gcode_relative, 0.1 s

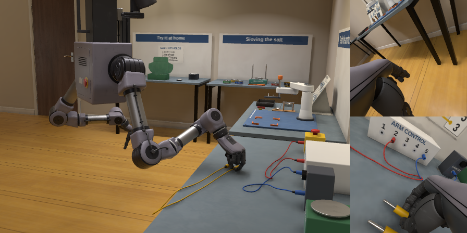R 401 -465 794, 7 3 -100, 40 -92 0, 10, tips 15 32 124, 22 59 125, 5 55 124, -11 40 66, -27 38 59. L 298 334 688, 0 0 -100, -100 1 0, 96, tips 15 12 123, 26 -105 124, 5 -106 125, -16 -106 122, -40 -102 103. Base. Camera -541 -1609 1301, 49 85 -20, 87 -49 2

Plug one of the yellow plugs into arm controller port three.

T1 G91 G1 X0.4 Y-0.8 Z2.1 A0.0 B0.0 C0.0 S8.0
T1 M100 (thumb) -0.3 -4.8 0.8
T1 M100 (index) 0.0 2.3 0.8
T1 M100 (middle) 0.0 2.0 1.7
T1 M100 (ring) 0.0 0.0 1.0
